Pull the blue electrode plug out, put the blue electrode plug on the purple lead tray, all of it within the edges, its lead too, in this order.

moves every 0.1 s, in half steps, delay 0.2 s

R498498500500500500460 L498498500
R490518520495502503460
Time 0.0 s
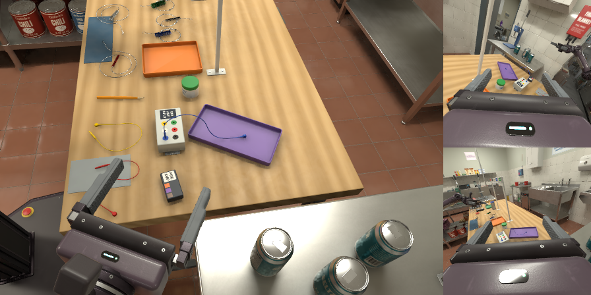C555 R486588300531508595595502468110e394615232 L446613457569507428433469433110e330616469

R478550553487506505460
R472570572480508508500
R471572576478508509500
R471574576479508510460
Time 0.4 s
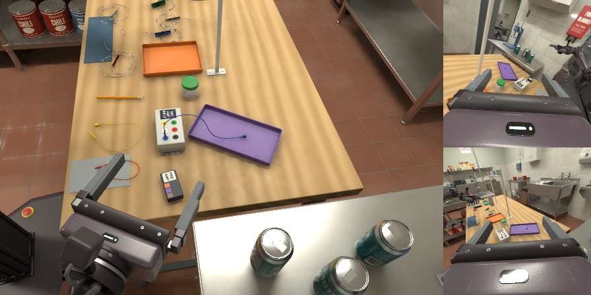C555 R483596307534515593594502465102e392617233 L446613457569507428433469433110e331615469

R472574574480508508460
R470574573480508508469
R470572573479508510500
R470572573479508510500
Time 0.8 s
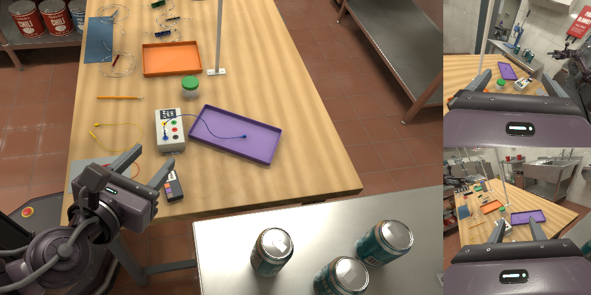C555 R476614326538534586591503459037e389620234 L446613457569507428433469433110e331615469

R472574574478508508500
R472574572478508508500e551494511
R473572570479510510500e557514529
R473572570482508508500e555534547
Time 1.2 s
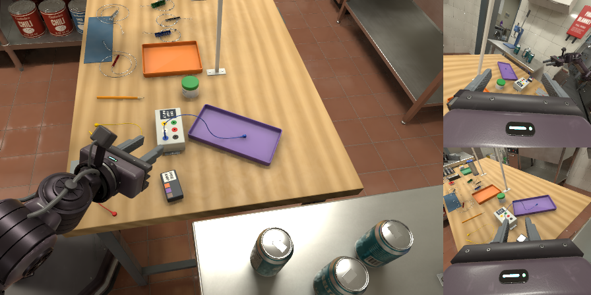C555 R471631343540550577588502453035e397617235 L446613457569507428433469433110e331615469

R477572569482506508500e552552564
R487570563484506507500
R498566557489504504500
R502548537
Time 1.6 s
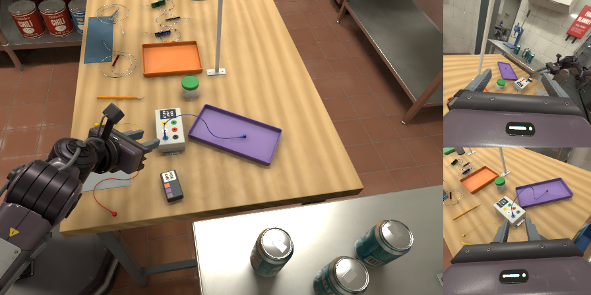C555 R466647358541562567585501447035e407627247 L446613457569507428433469433110e331615469

R499520512498500500500 L497498495
R498502498
R499498496500500500500
hold
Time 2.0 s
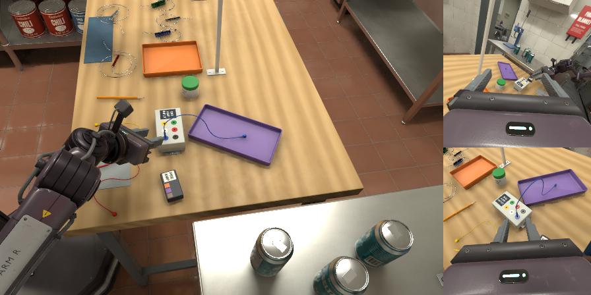C555 R467653364541564565585499447035e408631252 L446613457569507428433469433110e330615469

hold
hold
R499498496
R497496493
hold
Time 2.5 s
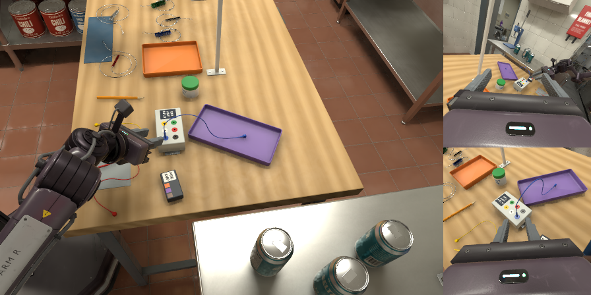C555 R467653364541564565585500447035e409631252 L446613457569507428433469433110e330616469

hold
R502502500
R509514516
R516528532
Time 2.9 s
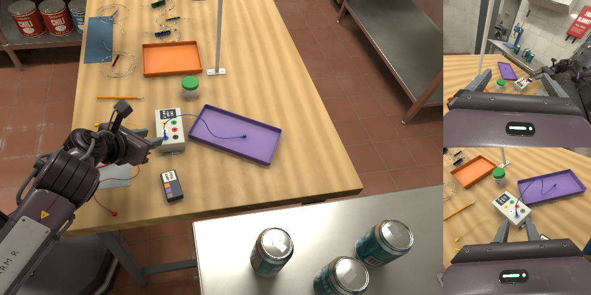C555 R467653363541564565585500447035e409631252 L446613457569507428433469433110e330616469

R517532534
R515526528
R512520519
R509516514
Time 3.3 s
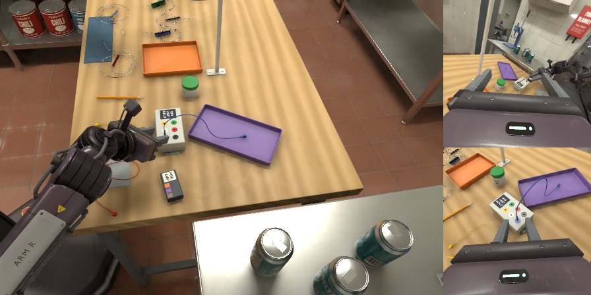C555 R470659370541564565585500447035e410635258 L446613457569507428433469433110e330616469

R505508507
hold
R498498498
hold
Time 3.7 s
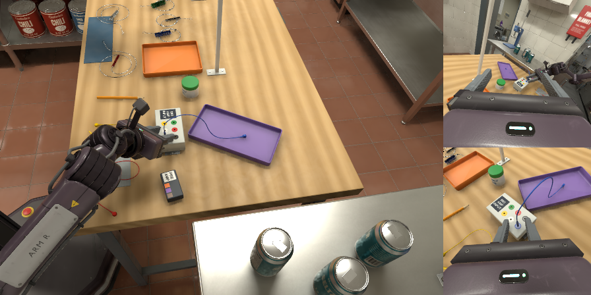C555 R472662373541564565585500447035e411636261 L446613457569507428433469433110e330616469

R498500498500500500465
hold
R498498498
hold
hold
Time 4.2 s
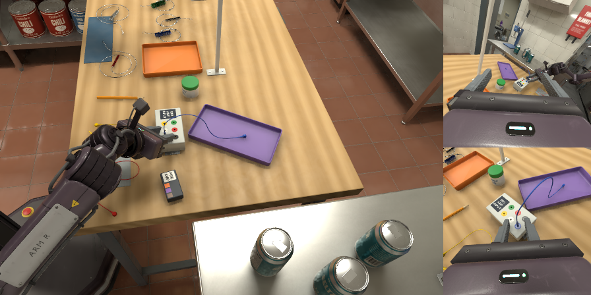C555 R472662373541564565585500447018e411636261 L446613457569507428433469433110e330616469

hold
hold
hold
Re491514512
Re474532527
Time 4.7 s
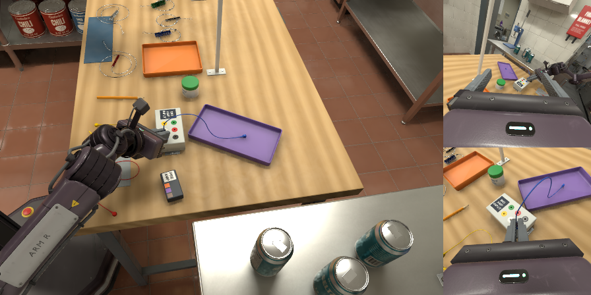C555 R472662373541564565585500447003e411636261 L446613457569507428433469433110e330616469

Re463540537
Re462540545
Re461538549
Re460536553
